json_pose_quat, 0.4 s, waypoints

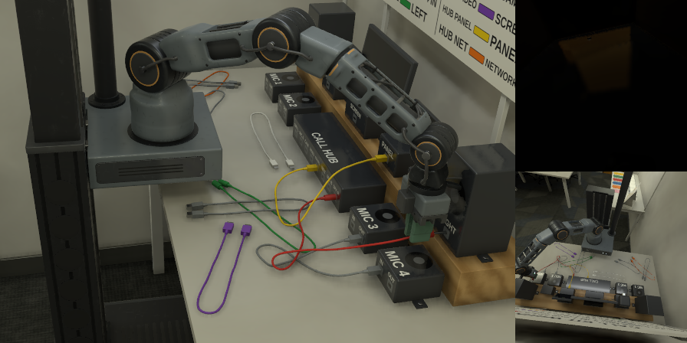R 508 -407 120, 0 -1 -100, 4 -100 1, 12. Base. Camera -44 -1391 889, 20 83 -51, 98 -20 4
{"arm": {"position": [0.508, -0.407, 0.120], "rotation": [0.005, 1.000, 0.018, -0.001], "gripper": 0.012}, "base": [0.000, 0.000, 0.000]}

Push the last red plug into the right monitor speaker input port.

{"arm": {"position": [0.516, -0.407, 0.119], "rotation": [-0.001, 1.000, 0.023, 0.001], "gripper": 0.000}}
